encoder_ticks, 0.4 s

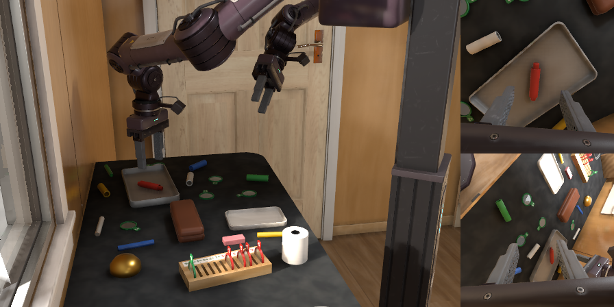R joints 47 55 -86 121 -35 -8 135, 315 1 1015, 0 71 -71, 0 71 71, 50. L joints 41 36 -53 70 -78 -36 107, 501 248 908, 1 0 -100, 0 100 0, 60. Torso joints 915. Base. Camera -238 1226 1365, 44 -83 -34, -89 -46 -1
2586,2668,1065,3428,1651,1953,3580,50,2519,2462,1450,2849,1159,1639,3264,60,915,0,0,2048

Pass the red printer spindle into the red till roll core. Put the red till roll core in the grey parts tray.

2586,2668,1065,3426,1651,1953,3579,50,2650,2597,1299,3046,1098,1780,3444,60,916,0,0,2048
